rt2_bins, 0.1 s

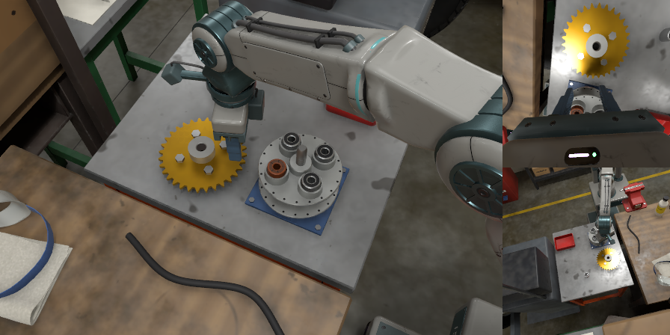R 616 -158 85, 0 0 -100, 34 -94 0, 50. Camera 383 213 702, 26 -46 -85, -90 -44 -4

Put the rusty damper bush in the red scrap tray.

0 114 128 135 130 128 143 140
